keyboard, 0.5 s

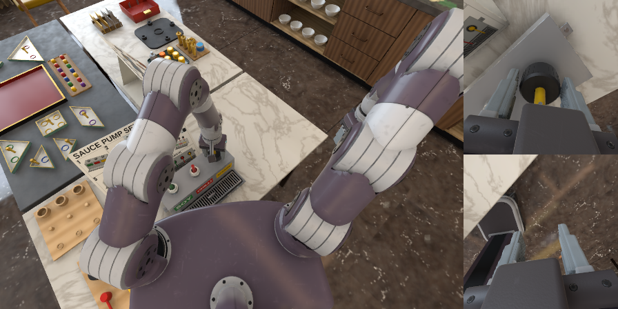R 392 624 387, 0 100 -1, 99 0 16, 48. L -70 762 402, -1 100 -1, 99 1 -16, 60. Base. Camera 1693, 0 89 46, 100 0 0

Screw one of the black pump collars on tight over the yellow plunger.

L> i1 q64
